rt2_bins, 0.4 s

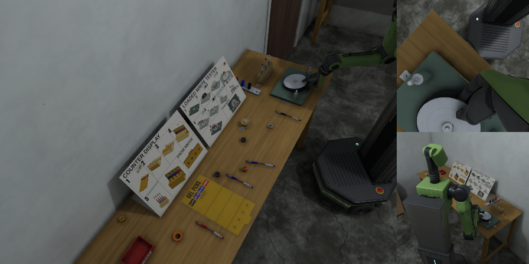R 381 -289 58, 74 -42 -53, -45 27 -85, 0, tips 15 41 124, 24 55 125, 6 54 125, -10 41 59. Base. Camera 950 906 1294, 5 -60 -80, -99 7 -11

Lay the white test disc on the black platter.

0 129 129 127 128 132 124 255 128 128 128 128 128 128 128 128 128 128 128 128 128 128 128
